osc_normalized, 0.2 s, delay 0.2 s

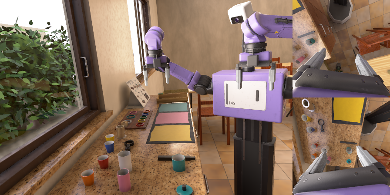R 438 -317 389, -4 -7 -100, -71 70 -2, 94. L 411 106 375, 0 0 -100, 0 100 0, 94. Base. Camera 1218 272 543, -74 -63 -23, -63 77 -10

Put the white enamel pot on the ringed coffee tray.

[0.074, -0.036, -0.094, -0.018, 0.005, 0.204, -1.00, 0.000, 0.000, 0.000, 0.000, 0.000, 0.000, -1.00, 0.000, 0.000, 0.000]
